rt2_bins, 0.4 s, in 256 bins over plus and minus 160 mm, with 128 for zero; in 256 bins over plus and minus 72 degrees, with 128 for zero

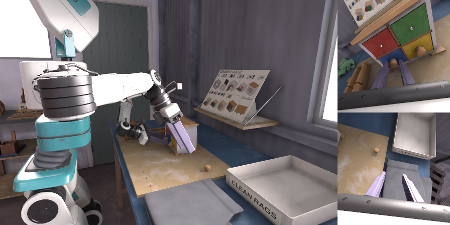R 451 -363 182, 45 -14 -88, 0 -99 15, 55. L 521 62 52, 91 16 -40, -1 -92 -38, 33. Base. Camera 167 -932 448, 35 91 -22, 93 -36 0

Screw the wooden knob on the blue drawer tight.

0 128 128 128 128 128 128 146 128 130 128 38 128 129 190 128 128 128
